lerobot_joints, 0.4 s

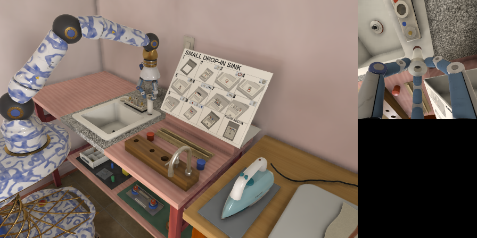R joints 25 33 9 76 -5 72 31, 559 -177 833, -1 0 -100, 68 -73 0, 30, tips 0 -22 146, 21 12 146, -19 11 145. Torso joints 329. Base. Camera -181 -942 1340, 68 53 -51, 65 -76 6
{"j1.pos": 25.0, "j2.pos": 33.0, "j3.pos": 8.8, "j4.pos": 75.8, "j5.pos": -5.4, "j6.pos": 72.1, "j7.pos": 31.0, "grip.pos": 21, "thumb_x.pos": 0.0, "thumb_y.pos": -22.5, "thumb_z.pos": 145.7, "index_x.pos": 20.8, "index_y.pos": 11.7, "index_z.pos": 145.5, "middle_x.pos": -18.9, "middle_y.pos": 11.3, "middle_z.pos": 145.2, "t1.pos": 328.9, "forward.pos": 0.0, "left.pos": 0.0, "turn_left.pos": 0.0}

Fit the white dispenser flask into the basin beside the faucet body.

{"j1.pos": 25.4, "j2.pos": 33.1, "j3.pos": 9.0, "j4.pos": 76.7, "j5.pos": -5.0, "j6.pos": 71.1, "j7.pos": 30.2, "grip.pos": 11, "thumb_x.pos": 0.0, "thumb_y.pos": -2.7, "thumb_z.pos": 135.8, "index_x.pos": -3.8, "index_y.pos": -3.6, "index_z.pos": 131.4, "middle_x.pos": 4.6, "middle_y.pos": -2.9, "middle_z.pos": 131.4, "t1.pos": 328.9, "forward.pos": 0.0, "left.pos": 0.0, "turn_left.pos": 0.0}
